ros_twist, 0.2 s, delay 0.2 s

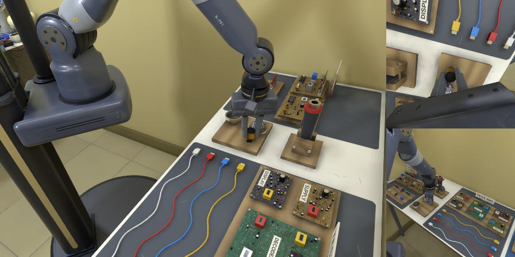R 462 -264 48, 0 0 -100, -94 34 0, 24. Base. Camera 131 -755 515, 25 75 -61, 93 -35 -6

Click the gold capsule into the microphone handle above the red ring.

twist: {linear: {x: 0.057, y: -0.036, z: 0.226}, angular: {x: -0.01, y: -0.01, z: 0.41}}
gripper: {position: 0.000}
cmd_vel: {linear: {x: 0.000, y: 0.000}, angular: {z: 0.00}}
